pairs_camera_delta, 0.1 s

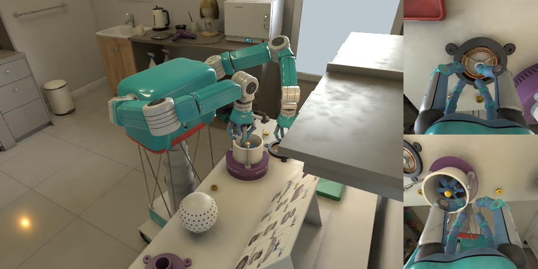R 144 7 1044, 3 80 61, -99 12 -10, 28, tips 0 -21 123, 21 0 123, 0 21 123, -21 0 123. L 370 18 1260, 6 84 54, 15 53 -84, 29, tips 0 21 123, 21 0 123, 0 -21 123, -21 0 123. Base. Camera 783, -6 -83 -55

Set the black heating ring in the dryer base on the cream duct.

R: position x=-34 y=+32 z=-40 rotation rx=-0.5 ry=+0.1 rz=-0.1 grip=+1 thumb thumb_x=+0 thumb_y=+0 thumb_z=+0 index index_x=+1 index_y=+0 index_z=+0 middle middle_x=+0 middle_y=+0 middle_z=+0 | L: position x=-13 y=+9 z=-11 rotation rx=+0.0 ry=-0.1 rz=+0.0 grip=+1 thumb thumb_x=+0 thumb_y=+0 thumb_z=+0 index index_x=+0 index_y=+0 index_z=+0 middle middle_x=+0 middle_y=+0 middle_z=+0 ring ring_x=-1 ring_y=+0 ring_z=+0 | base forward=+0 left=+0 turn_left=+0.0
